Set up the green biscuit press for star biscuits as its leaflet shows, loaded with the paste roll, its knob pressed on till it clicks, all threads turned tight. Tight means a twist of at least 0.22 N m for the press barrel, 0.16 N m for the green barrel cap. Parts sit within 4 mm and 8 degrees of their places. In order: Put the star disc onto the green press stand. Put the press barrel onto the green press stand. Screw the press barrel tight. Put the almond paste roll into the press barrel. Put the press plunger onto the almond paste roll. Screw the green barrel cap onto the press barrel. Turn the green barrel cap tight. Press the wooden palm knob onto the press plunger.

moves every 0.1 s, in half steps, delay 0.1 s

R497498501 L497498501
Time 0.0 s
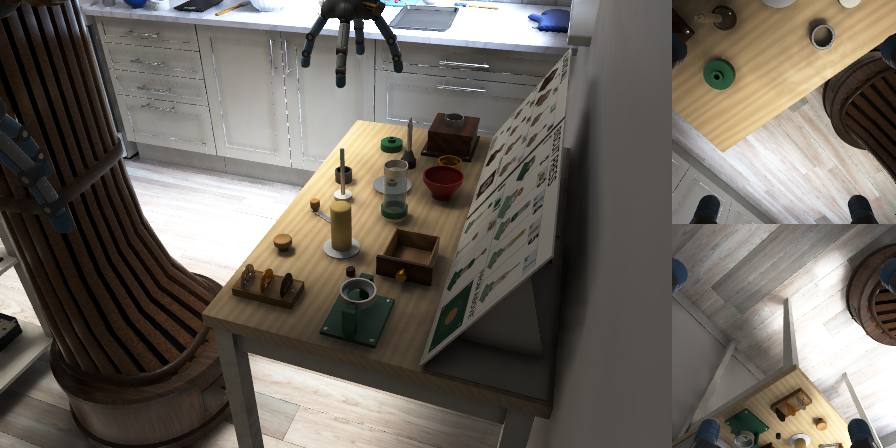C535 R391591391500600500522500598195t500390679i609500679m500609679r391500679e449530476 L506608568500600500478500402195t500610679i610500679m500390679r390500679e472529667

B500502506
B501509521
B501516538
B501520548
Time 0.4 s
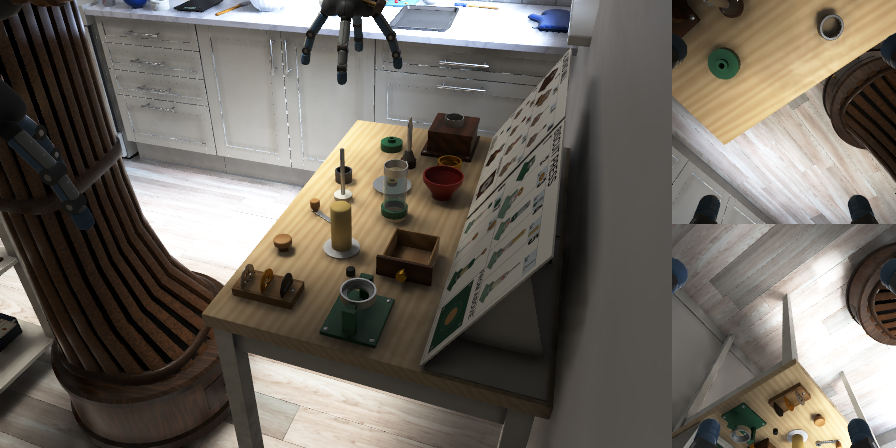C535 R403591396500600501516499599195t500390679i609500679m500609679r391500679e455529486 L507608581500600501484501401195t500610679i610500679m500390679r390500679e467529679

B501520549
B501516539
B500509521
hold
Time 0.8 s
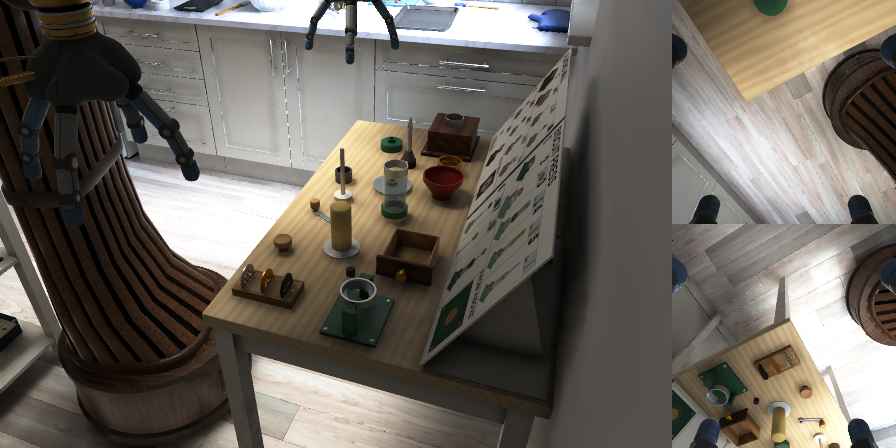C535 R424589415499600499505501600195t500390679i609500679m500609679r391500679e466530507 L507609611500600499495499400195t500610679i610500679m500390679r390500679e455529700

hold
hold
hold
hold
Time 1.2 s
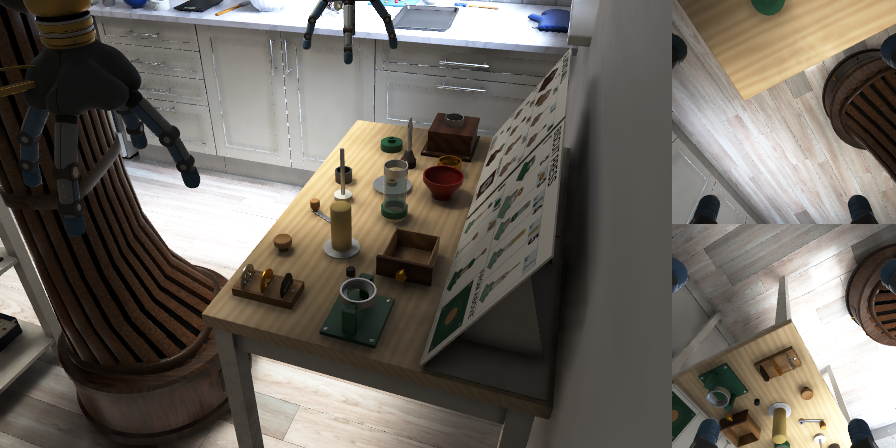C535 R423591411500600501505499600195t500390679i609500679m500609679r391500679e466530506 L506608607500600500495500400195t500610679i610500679m500390679r390500679e456529699

hold
hold
hold
L497498497
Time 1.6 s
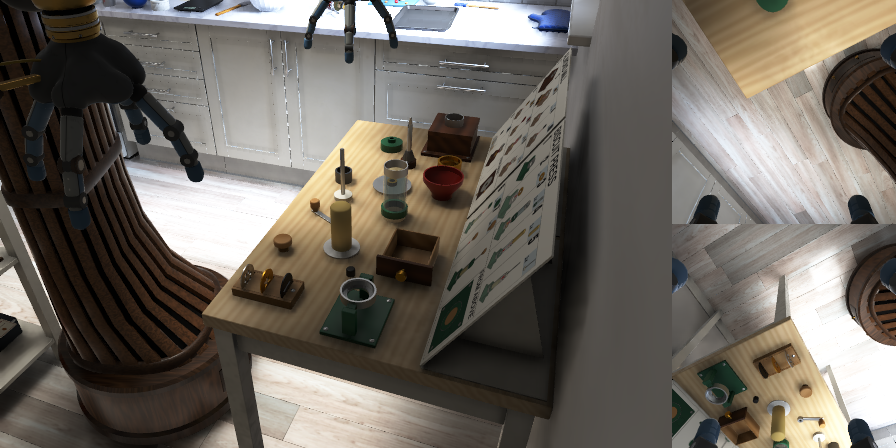C535 R424590413500600500505500600195t500390679i609500679m500609679r391500679e466529507 L506608608500600500495500400195t500610679i610500679m500390679r390500679e455529699

R498500499t500501500i499500500m500499500r501500500
R510506509500506500500t500507500i494500500m500494500r506500500 L501498517500496500500
R523514522500516500500t500512500i488500500m500488500r512500500 L505498544500492500500
R538530533500526500500t500511500i489500500m500489500r511500500 L509500570500488500500
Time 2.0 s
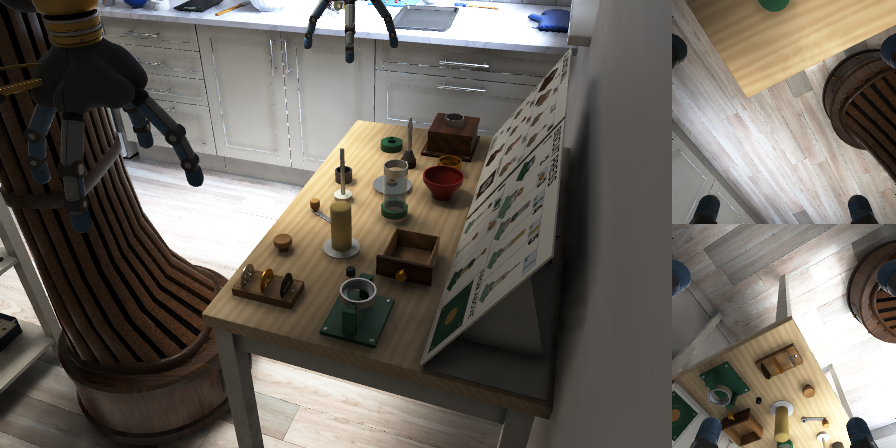C535 R426593414500600500511500599185t500398679i603500679m500602679r398500679e466531509 L507608612500600500498500400195t500610679i610500679m500390679r390500679e454529702

R546548540498534499500t500508500i489500500m500489500r511500500 L511500592500484500500
R549558543500536500500t500505500i489500500m500489500r511500500 L510498602500480500500
R550562541500536500500t500505500i489500500m500489500r511500500 L506498602500480500500
R549564538501536498500t500506500i489500500m500489500r511500500 L500498599500480500500
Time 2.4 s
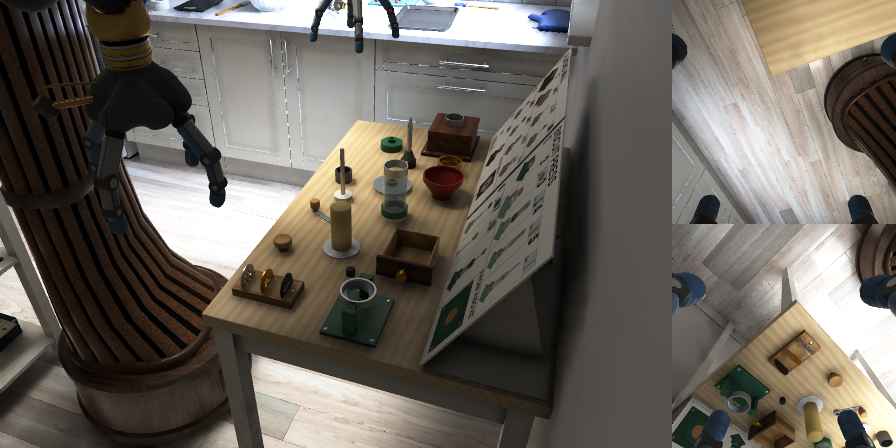C535 R438605423499600500537500593161t500407679i588500679m500588679r412500679e468541521 L510608633500600500512500401195t500610679i610500679m500390679r390500679e444528714

R547564536501536498500t500507500i489500500m500489500r511500500 L499498598500480500500
R547564536501536498500t500508500i489500500m500489500r511500500 L494498592500482500500
R549564536498536499500t500508500i489500500m500489500r511500500 L493498584500484500500
R549564536498536499500t500509500i489500500m500489500r511500500 L492498565503488499500
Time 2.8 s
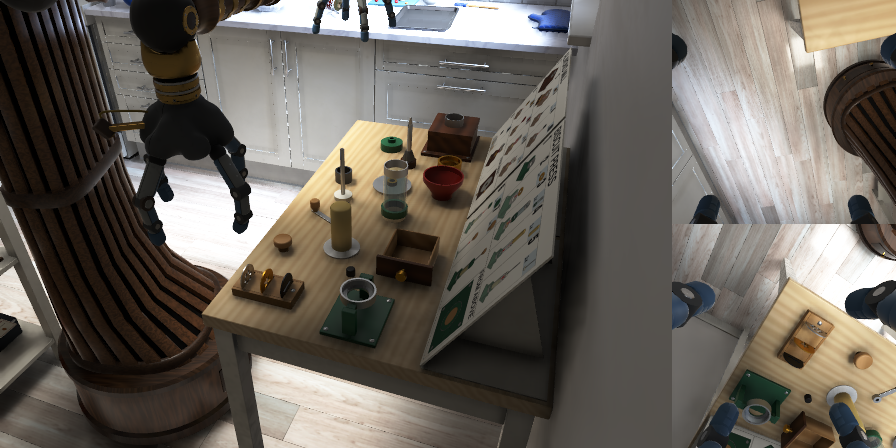C535 R449619431499600500562500579138t500417679i575500679m500575679r425500679e467549533 L509608653500600499526499403195t500610679i610500679m500390679r390500679e433528725

R547566536501536498500t500509500i488500500m500488500r512500500 L494498544503492499500
R546568533501538498500t500509500i488500500m500488500r512500500 L495498522502494501500
R545570531501538498500t500509500i488500500m500488500r512500500
R539568529501534498500t500511500i488500500m500488500r512500500e490540532 L497498497
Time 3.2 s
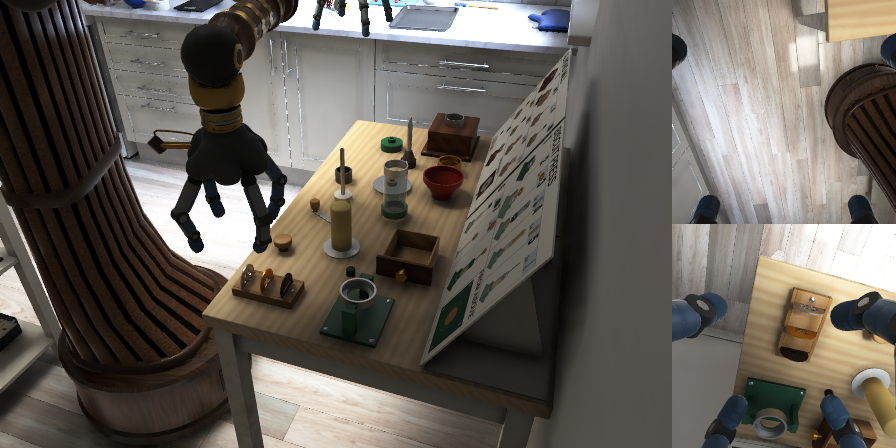C535 R460634439500600500582500558113t500428679i561500679m500561679r439500679e466556542 L509608660500600500530500405195t500610679i610500679m500390679r390500679e430528728

R531564522498530499500t500512500i487500500m500487500r513500500e490538524
R519554514499522497500t500512500i487500500m500487500r513500500e493526515
R505544506501514498500t500513500i487500500m500487500r513500500e496522505
R498528499t500513500i487500500m500487500r513500500
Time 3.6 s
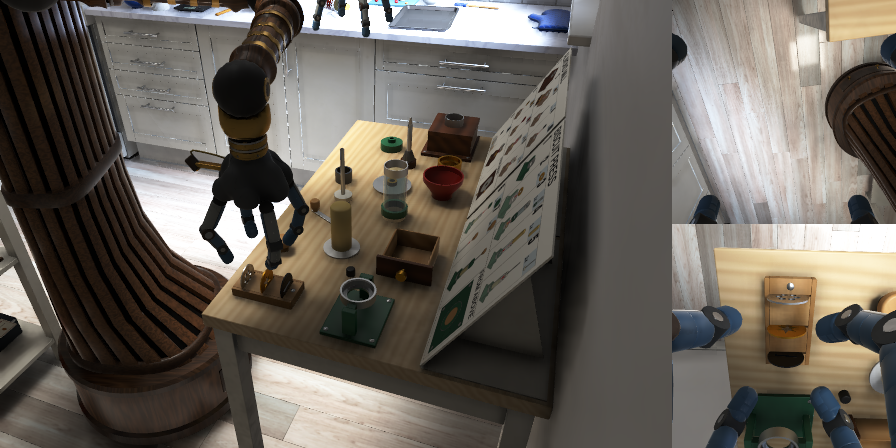C535 R465647443500600500591500542082t500444679i546500679m500546679r454500679e464563546 L509608660500600500530500405195t500610679i610500679m500390679r390500679e430528728

Rt500513499i487500499m500487499r513500499
Rt500513499i486500499m500486499r514500499
Rt500513500i487500500m500487500r513500500
Rt500511500i495500500m500495500r505500500
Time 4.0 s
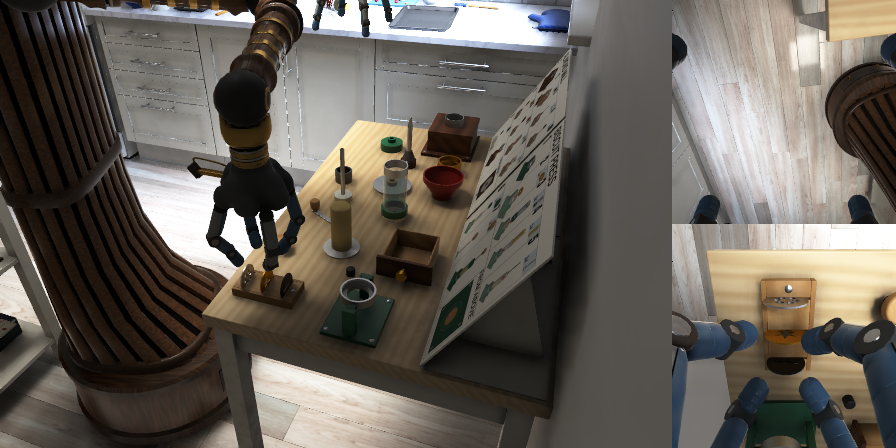C535 R465648443500600500591500542049t500461679i530500679m500530679r470500679e464563545 L509608660500600500530500405195t500610679i610500679m500390679r390500679e430528728

Rt500512500i495500500m500495500r505500500
Rt500501500i496500499m500496499r504500499
Rt500507496i484500493m500484493r516500493
Rt500503500i499500500m500499500r501500500
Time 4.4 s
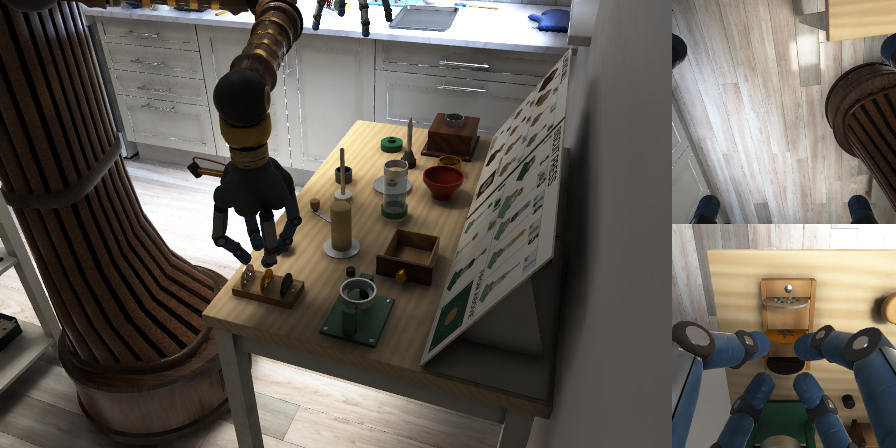C535 R465648443500600500591500542033t500470678i522500677m500522677r478500677e464563545 L509608660500600500530500405195t500610679i610500679m500390679r390500679e430528728

Rt500503501
Rt500501502
Rt500502499i497500499m500497499r503500499
Rt500501500i502500500m500502500r498500500
Rt500502500i502500500m500502500r498500500
Rt500501501i503500501m500503501r497500501
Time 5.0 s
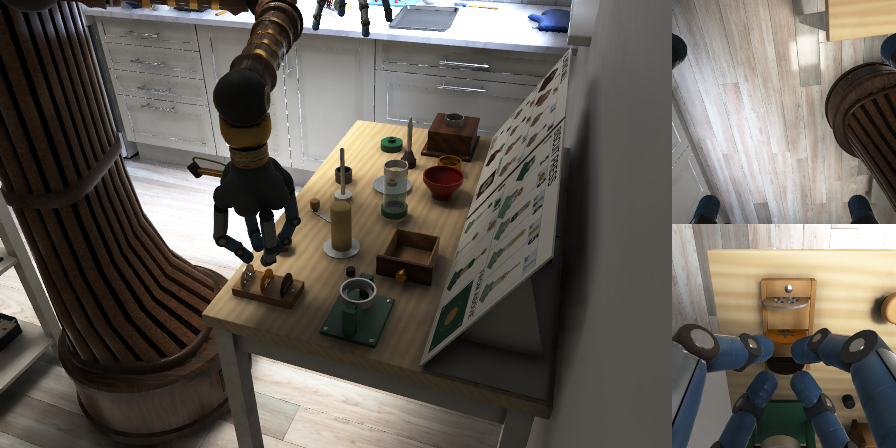C535 R465648443500600500591500542029t500474678i523500678m500523678r477500678e464563545 L509608660500600500530500405195t500610679i610500679m500390679r390500679e430528728

hold
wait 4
L496496499
L494496498
hold
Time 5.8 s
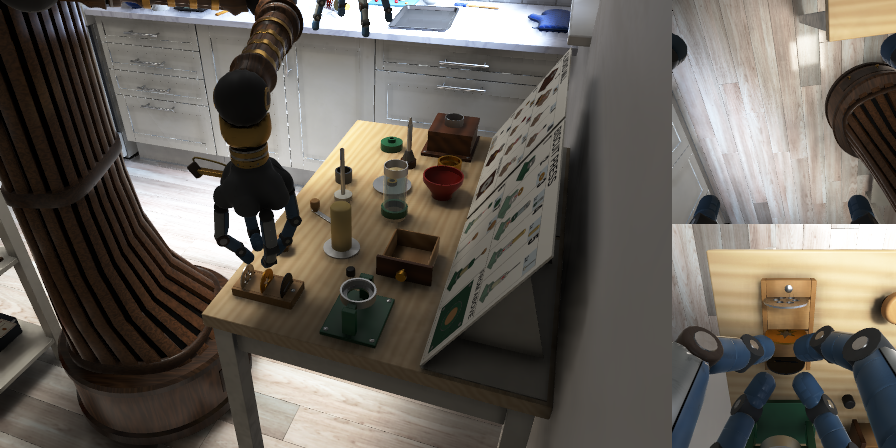C535 R465648443500600500591500542030t500475679i525500679m500525679r475500679e464563545 L508608660500600500530500405195t500610679i610500679m500390679r390500679e429528728

hold
R498516499
R500532500
R498540499
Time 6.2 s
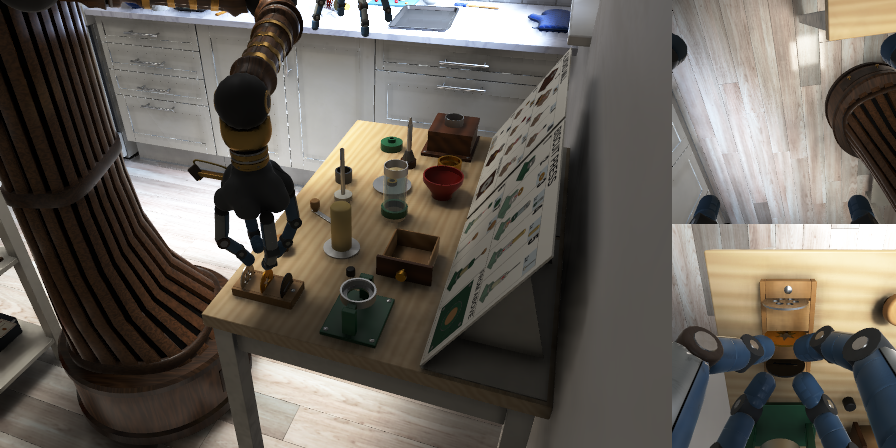C535 R465651443500600500591500542030t500475679i525500679m500525679r475500679e464565545 L508608660500600500530500405195t500610679i610500679m500390679r390500679e429528728

R498538499
R498534499
R496530499
R496518499
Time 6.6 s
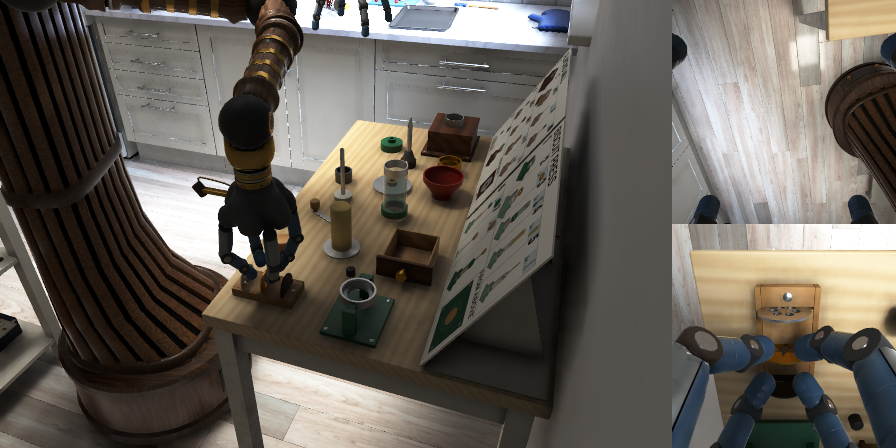C535 R465659443500600500591500542030t500475679i525500679m500525679r475500679e463569545 L508608660500600500530500405195t500610679i610500679m500390679r390500679e429528728

hold
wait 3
R500502500t500501500i499500500m500499500r501500500
R500504500t500504498i494500497m500494497r506500497
Rt500502500i498500500m500498500r502500500
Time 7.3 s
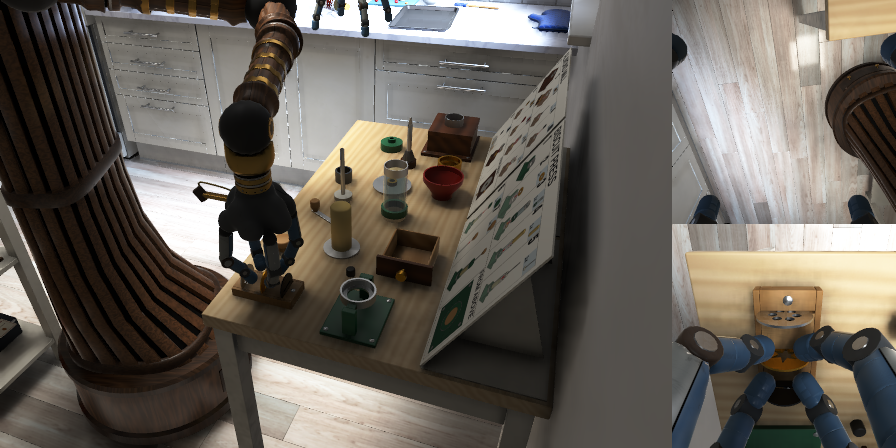C535 R465660443500600500591500542029t500476679i524500679m500524679r476500679e463570545 L508608660500600500530500405195t500610679i610500679m500390679r390500679e429528728

Rt500504501i496500501m500496501r504500501
Rt500503501
Rt500505500i496500500m500496500r504500500
Rt500506500i494500500m500494500r506500500
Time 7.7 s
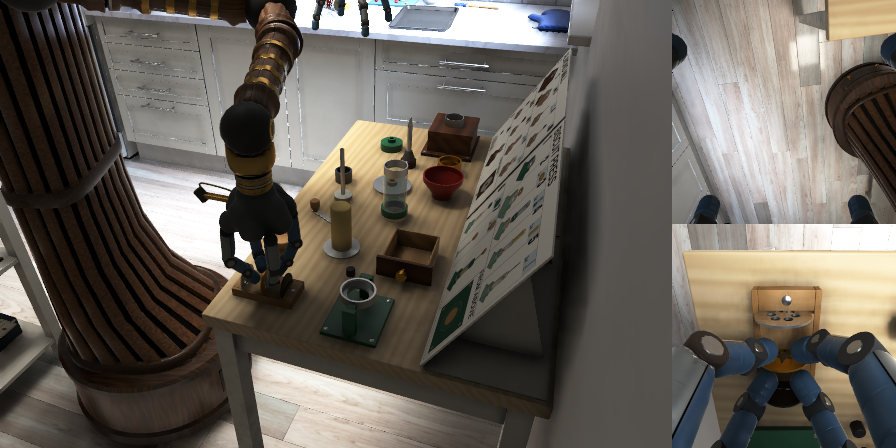C535 R465661443500600500591500542020t500480679i520500679m500520679r480500679e463570545 L508608660500600500530500405195t500610679i610500679m500390679r390500679e429528728

Rt500505500i494500500m500494500r506500500
Rt500506500i494500500m500494500r506500500
Rt500506499i494500499m500494499r506500499
Rt500502499i494500499m500494499r506500499
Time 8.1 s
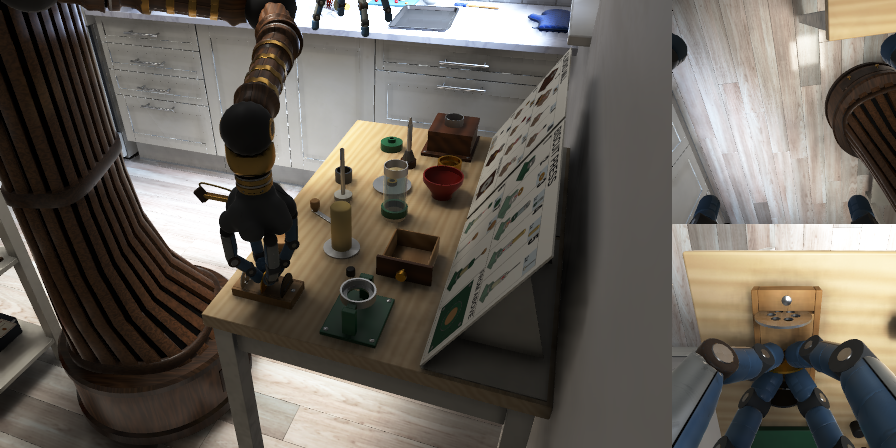C535 R465660443500600500591500542007t500487680i514500680m500514680r486500680e463570545 L508608660500600500530500405195t500610679i610500679m500390679r390500679e429528728

Rt500502498i497500498m500496498r503500498
Rt500507496i491500494m500490494r510499494
Rt500512493i485501490m501485490r516499490
Rt500514493i482501489m501482489r518499489
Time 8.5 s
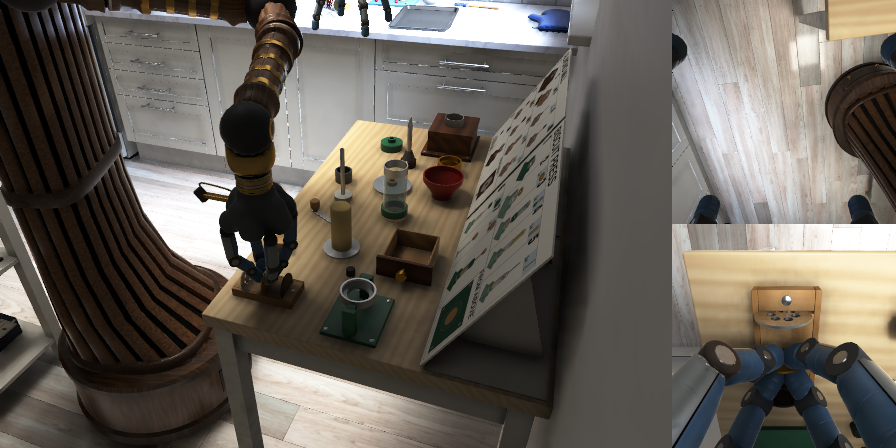C535 R465661443500600500591500542004t500488679i512500678m499512679r488500679e463570545 L508608660500600500530500405195t500610679i610500679m500390679r390500679e429528728

R499496497
R499476497t500512493
R499454497i484500490
R501442498501498503500
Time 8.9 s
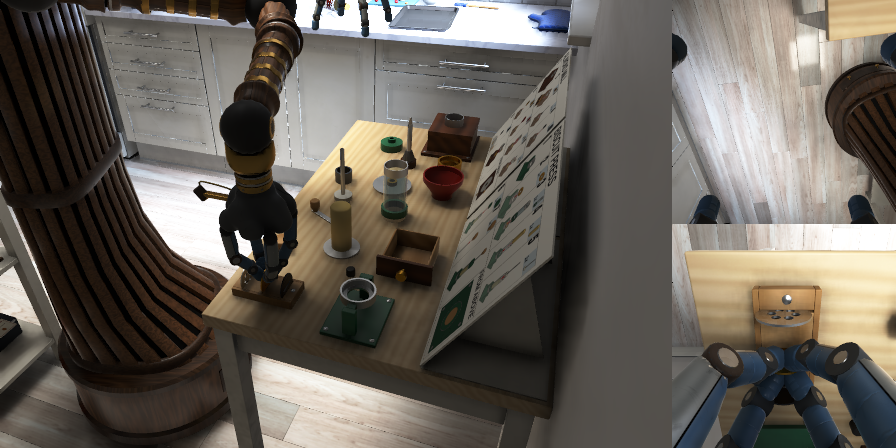C535 R465655443500600500591500542002t500489678i511500678m499512679r488501679e464567545 L508608660500600500530500405195t500610679i610500679m500390679r390500679e429528728

R503444497503494505500
R522456490505486512500e505490485
R539472483506480521500
R548482480505476525500
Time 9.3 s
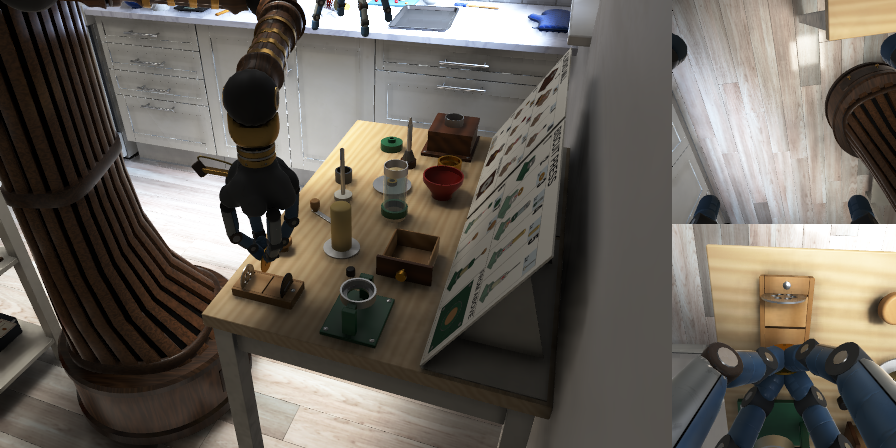C535 R470646442491600502586507551002t500489678i511500678m500511679r488501679e465563542 L508608660500600500530500405195t500610679i610500679m500390679r390500679e429527728

R551486478505476523500
R550488480504476522500
R550488480503476524500
R552488481501476523500
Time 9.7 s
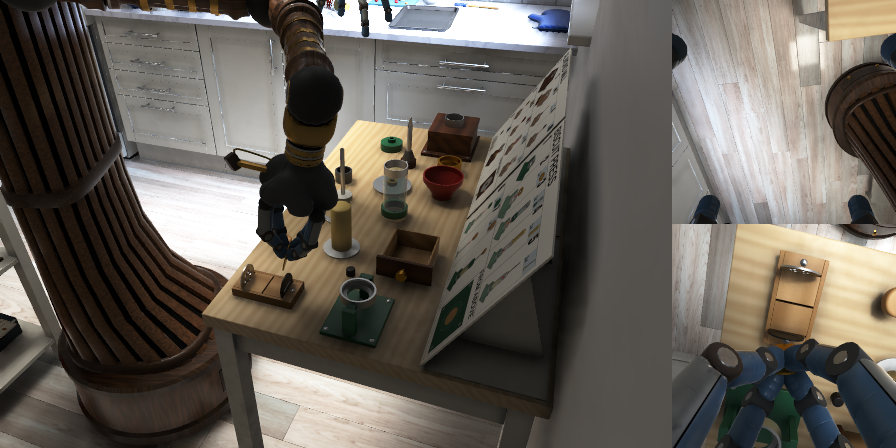C535 R479643438474597502574518564002t500489678i511500678m500511679r488501679e466565534 L508608660500600500530500405195t500610679i610500679m500390679r390500679e429527728

R552490481500476521500r518497489
R552494483500474521500
R550494480497474522500
R552494483497476522500
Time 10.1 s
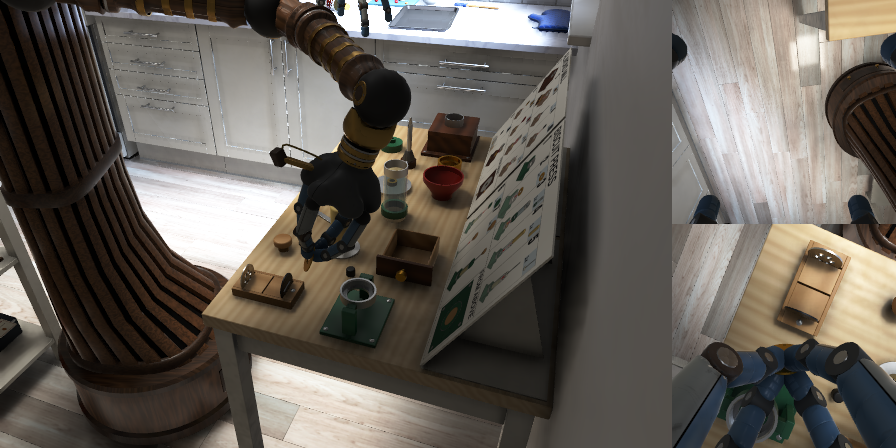C535 R491641434457590496556530577002t500489678i511500678m500511678r488501679e466567524 L508608660500600500530500405195t500610679i610500679m500390679r390500679e429527728

R552494483495476522500
R550498482493476521500
R547502483493476521500
R540506485495478517500
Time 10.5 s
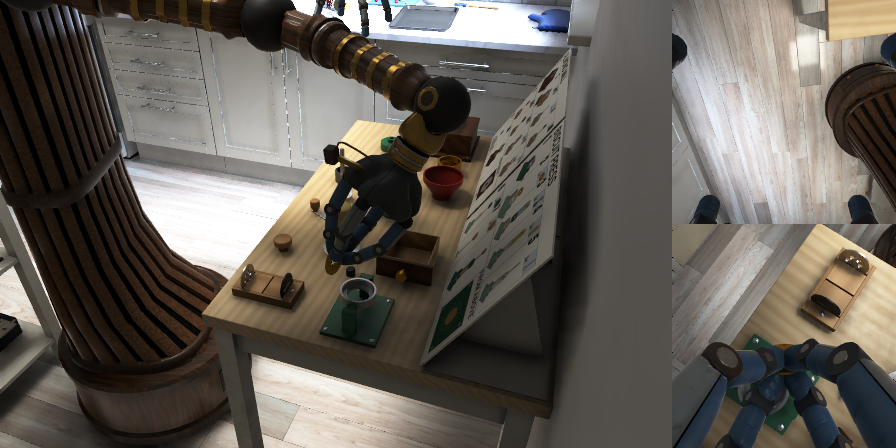C535 R502640430443581483535542584002t500489678i511500678m500511678r488501679e465570510 L508608660500600500530500405195t500610679i610500679m500390679r390500679e429527728

R531510487496482513500
R519516491494486511500
R505522497496490507500
R496522501499494504500
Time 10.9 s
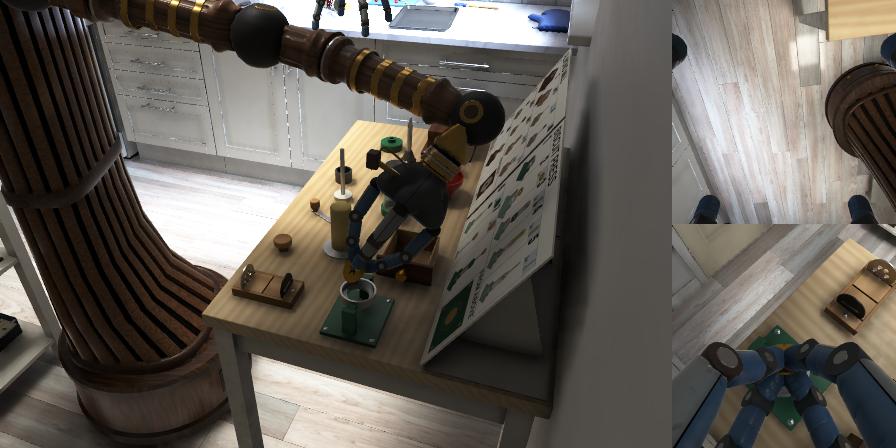C535 R509642427437573472518549585002t500489678i511500678m500511678r488501679e463572497 L508608660500600500530500405195t500610679i610500679m500390679r390500679e429527728

L498498499
R494500500i484501491m502483490r518497489
hold
hold
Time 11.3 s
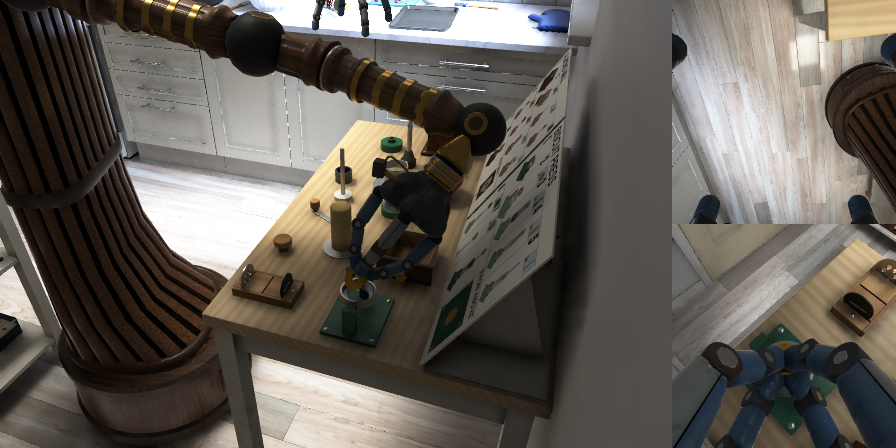C535 R509645427437572471516549585002t500489678i511500678m500511678r488501679e462573494 L508608660500600500530500405195t500610679i610500679m500390679r390500679e429527728

R493508502
R492520504
R491524501
R489518501e479504439
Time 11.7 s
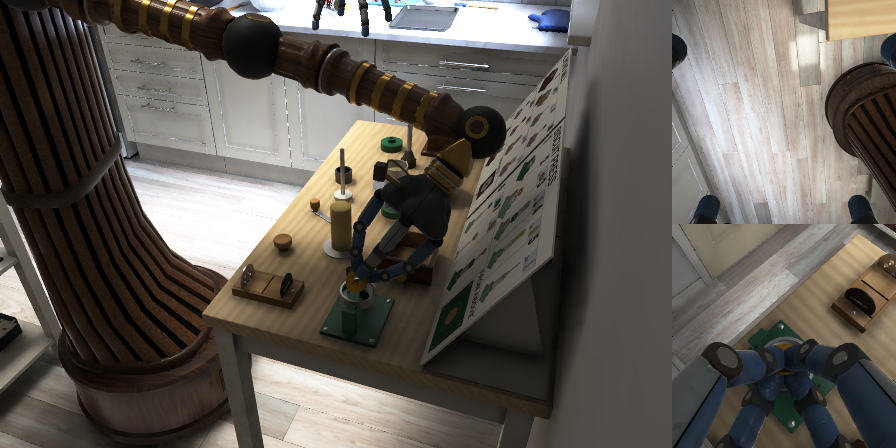C535 R510648427437572471516549585003t500489678i511500678m500511679r488501679e460574487 L508608660500600500530500405195t500610679i610500679m500390679r390500679e429527728

R484514499e485508462
R484514503e492508487
Rr518496489
hold
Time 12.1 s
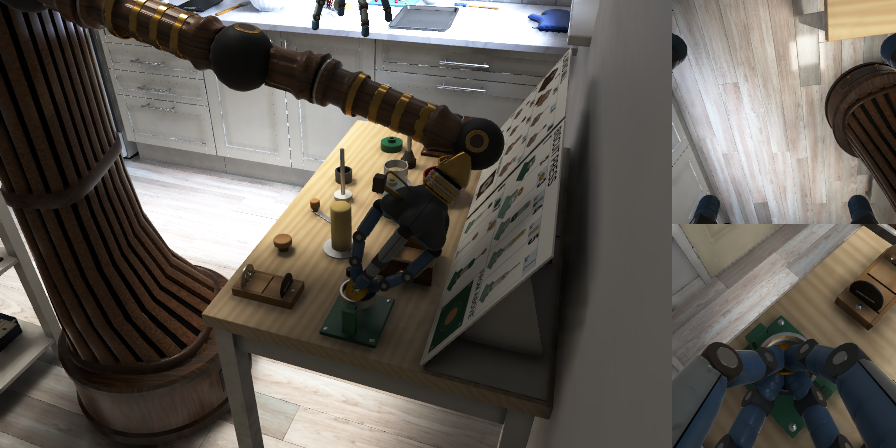C535 R509652427437572470516549585002t500489678i511500678m500511679r489501678e458575481 L508608659500600500530500405195t500610679i610500679m500390679r390500679e429527728

hold
hold
Rt500509495i488501493m501487492r513497492
R489498503t500503499i496500498m500496498r505499498
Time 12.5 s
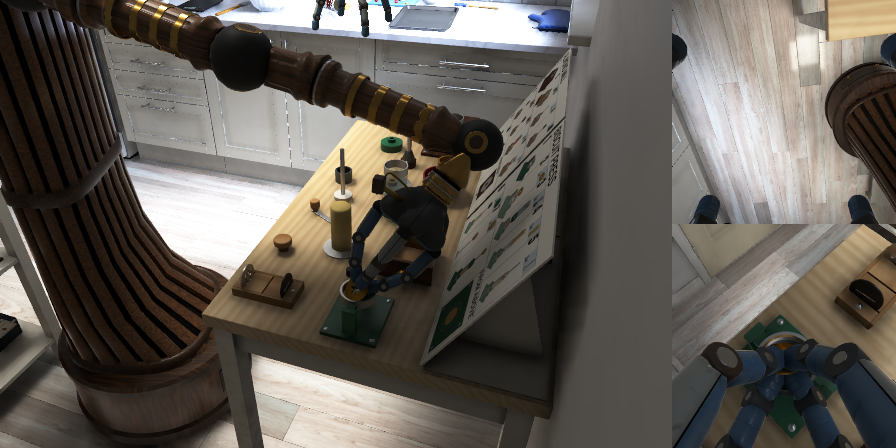C535 R509652427437572471516549586003t500489679i511500678m500511679r488500679e458575481 L508608660500600500530500405195t500610679i610500679m500390679r390500679e429527728

Rt500499500i501500500m500501500r499500500
Rt500499500i501500500m500501500r499500500
Rt500498499i502500499m500501499r499499499
Rt500498499i502500499m500502499r498499499
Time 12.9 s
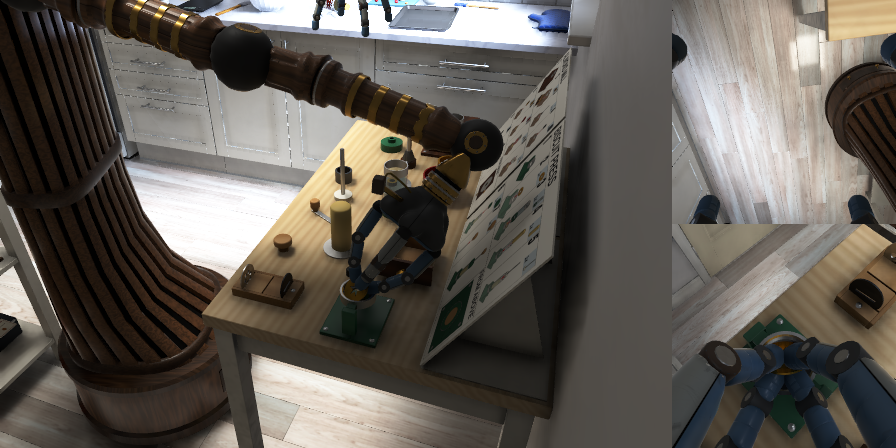C535 R509652427437572471516549586007t500487679i513499679m499514679r487501679e458575482 L508608660500600500530500405195t500610679i610500679m500390679r390500679e429527728

Rt500498500i502500500r497499500
Rt500498500i502500500
Rt500497500i503500500m501504500r495500500
R487496502t500497500i503501500m501505501r494500500
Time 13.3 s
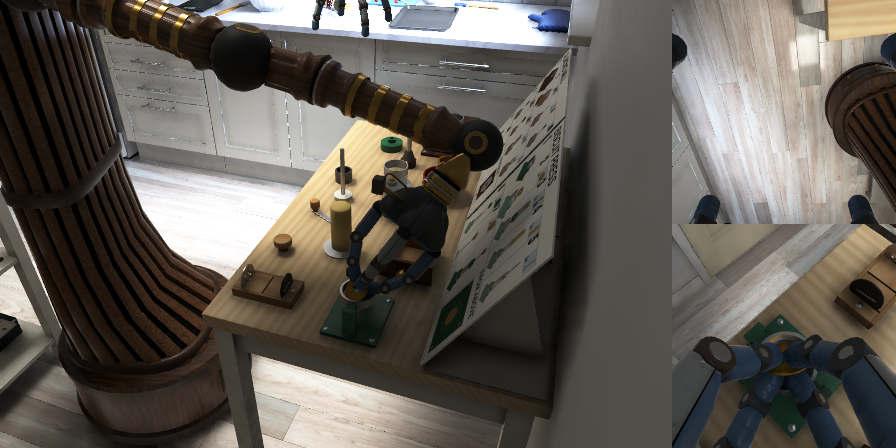C535 R509652427437572471516549586011t500484679i516499678m500515678r485500678e458575482 L508608660500600500530500405195t500610679i610500679m500390679r390500679e429527728

R487494500t500497500i503501501m501506501r493500501
R489492501t500496501i504500501m500508502r491500502e505502512
R491492503t500496500i504500500m500507501r492500502e506500521
R492490506t500495500i505500500m500508501r490500502e503498511
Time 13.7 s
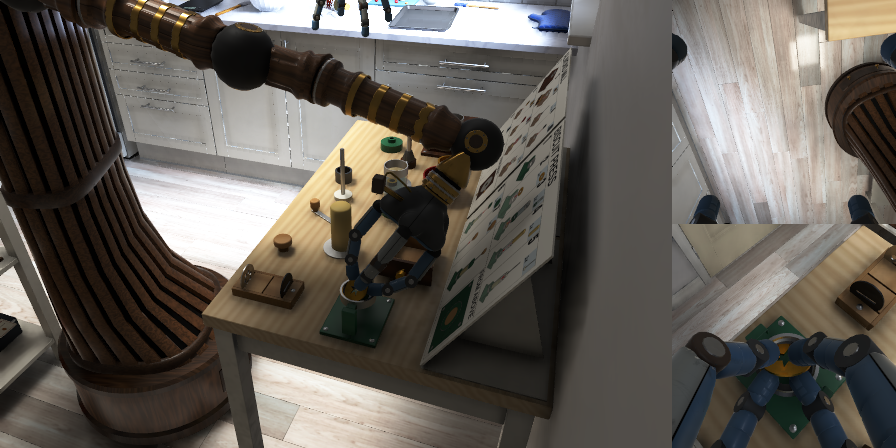C535 R509651427437572471517549586022t500479679i520500679m501521678r479500677e459575484 L508608659500600500530500405195t500610679i610500679m500390679r390500679e429527728

R492488506t500497500m500508501e500498500
R492490504r491501502e499500497
Rm499504501e498500499
Rm499502501r497501501
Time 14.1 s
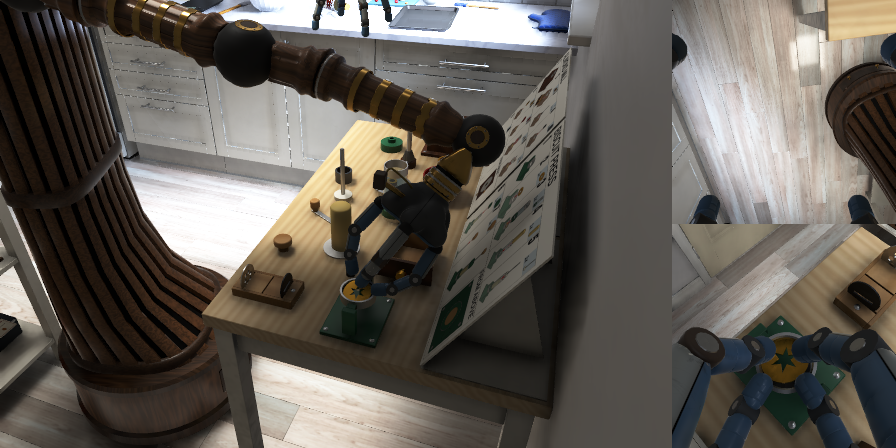C535 R510650427437572471516549586031t500476679i523500679m501527679r472499679e459574484 L508608660500600500530500405195t500610679i610500679m500390679r390500679e429527728

Rt500497500i503500500m499503501r496501501
R491494503r497501501
R494490506t500497500i504500500m499503500r496501501
Rt500493500i508500500m499507500r492501500
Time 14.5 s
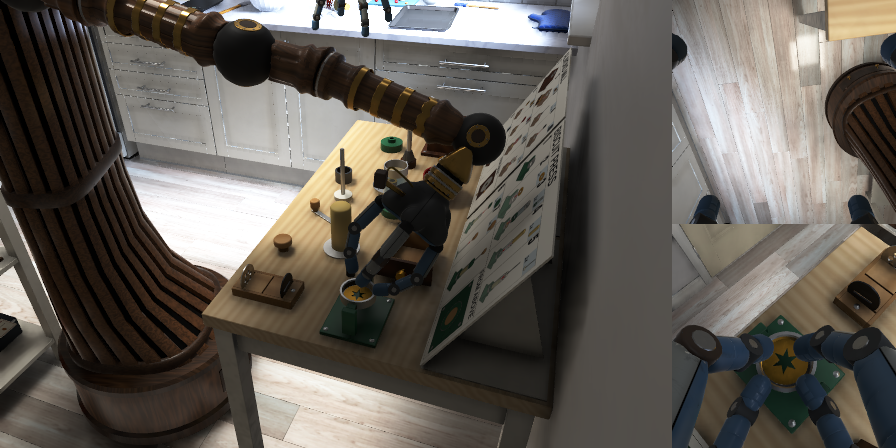C535 R511649427437572471516549586037t500473679i526500679m500530679r469500680e459573483 L508608660500600500530500405195t500610679i610500679m500390679r390500679e429527728

Rt500488499i513500500m500509499r491500499
R487496502500500500500t500484500i516500501m500513500r488500500
Rt500485500i516500501m500514500r488500500
Ri511500500
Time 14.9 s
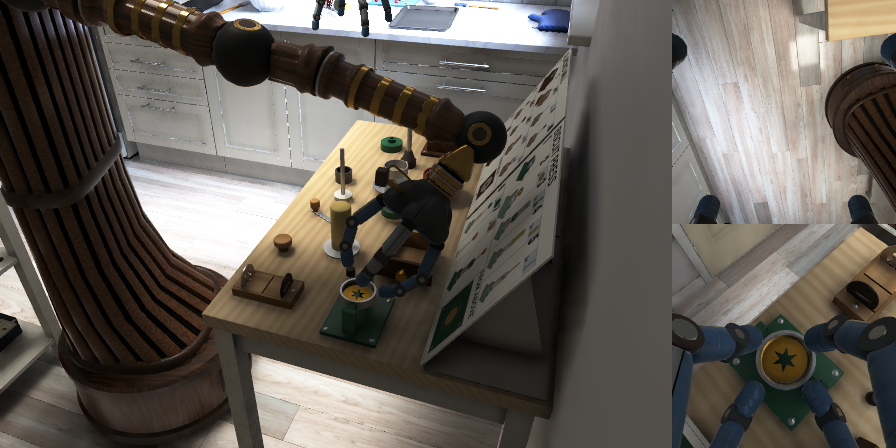C535 R511649428437572471516549586066t500457679i542500679m500542679r457500679e459573483 L508608660500600500530500405195t500610679i610500679m500390679r390500679e429527728

hold
hold
hold
R491484503e514496550
R490470505501498498500e529490589
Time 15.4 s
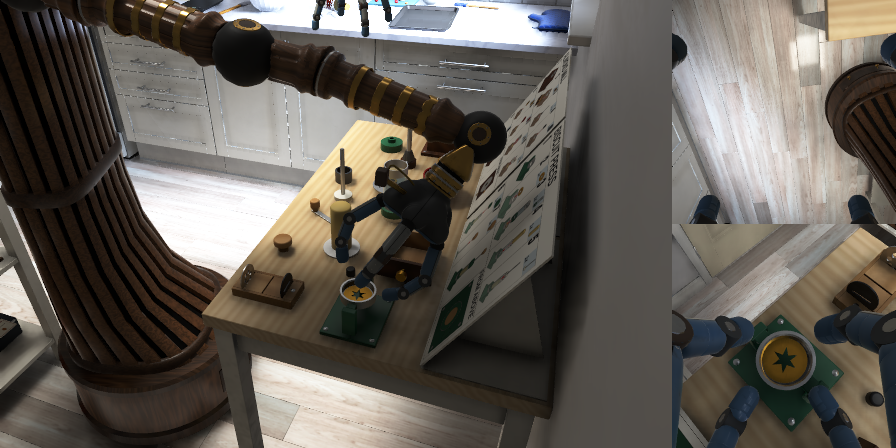C535 R511649427437572471516549586075t500452679i548500679m500547679r452500679e460573488 L508608659500600500530500405195t500610679i610500679m500390679r390500679e429528728

R492462512501496498500
R495464517501494496500
R497474529502488492500
R501478538503482490500
